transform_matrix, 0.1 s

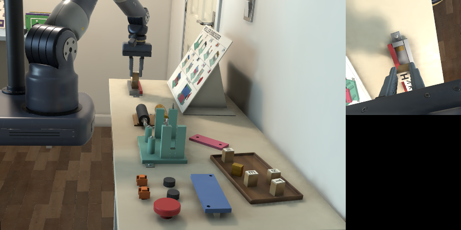R 335 483 77, 0 0 -100, -100 1 0, 25. Base. Camera 178 -1232 490, 17 93 -32, 98 -16 7
matrix: -0.014 -1.000 0.000 0.335 -1.000 0.014 -0.003 0.483 0.003 0.000 -1.000 0.077; gripper: 0.025
base: 0.000 0.000 0.000

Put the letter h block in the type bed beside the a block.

matrix: -0.014 -1.000 0.000 0.336 -1.000 0.014 -0.003 0.481 0.003 0.000 -1.000 0.076; gripper: 0.001
